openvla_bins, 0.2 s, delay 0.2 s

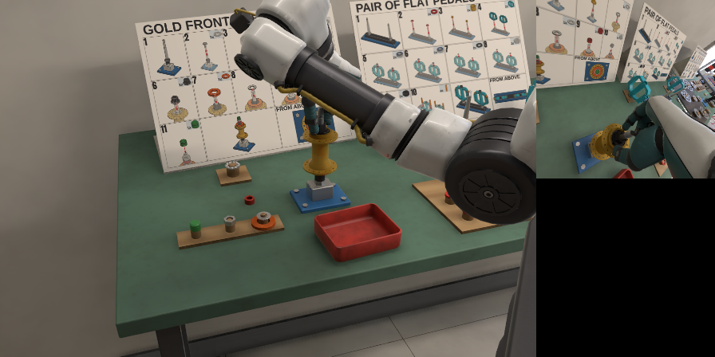R 86 -92 789, 4 87 50, 57 -43 70, 16, tips 15 25 124, 15 68 125, 6 44 74, -10 40 66, -21 39 60. Base. Camera 458, -4 -87 -50

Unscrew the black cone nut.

128 128 128 128 128 128 8 128 131 128 129 125 128 128 128 128 128 128 128 128 128 128 128 128 128
